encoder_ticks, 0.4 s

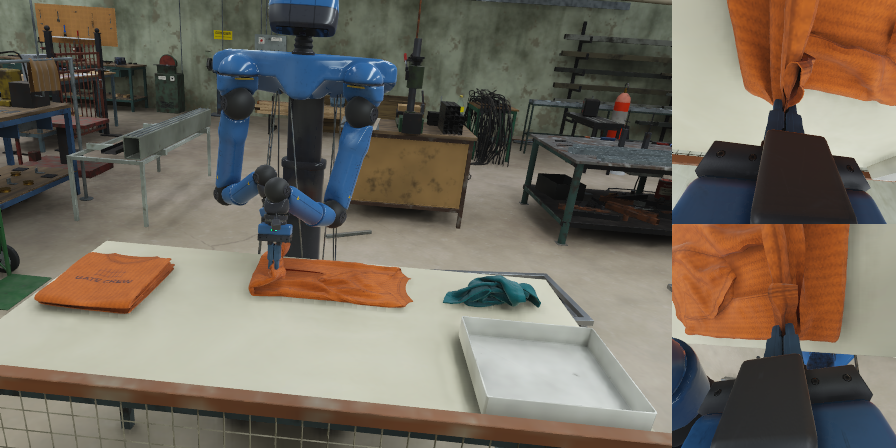R joints -42 -21 143 5 -98 44, 279 -9 95, 25 34 -91, 4 -94 -34, 6. L joints -32 16 108 -9 -112 -152, 488 -2 98, 24 2 -97, 0 100 2, 7. Torso joints 646. Base. Camera 1822 242 736, -94 -5 -35, -7 100 6
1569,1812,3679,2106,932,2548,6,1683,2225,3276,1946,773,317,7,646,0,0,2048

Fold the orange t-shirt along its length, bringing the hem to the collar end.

1541,1823,3670,2098,945,2574,4,1703,2208,3301,1958,778,302,5,646,0,0,2048
